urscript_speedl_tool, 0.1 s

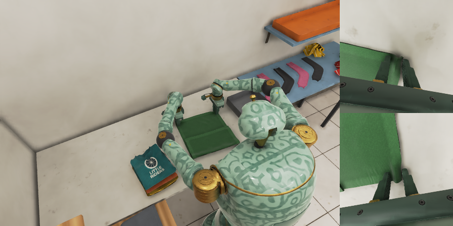R 234 1100 962, 2 100 -7, -32 7 94, 26. L -21 1100 878, 3 100 -6, -32 7 94, 26. Base. Camera 1914, -5 75 66, 100 6 0

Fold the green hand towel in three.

speedl(in_tool([0.000, 0.000, 0.000, 0.00, 0.00, 0.00]), a=5) # right
rq_move(203) # right
speedl(in_tool([-0.007, -0.009, 0.002, 0.00, 0.00, 0.00]), a=5) # left
rq_move(202) # left
set_base([0.000, 0.000, 0.00])
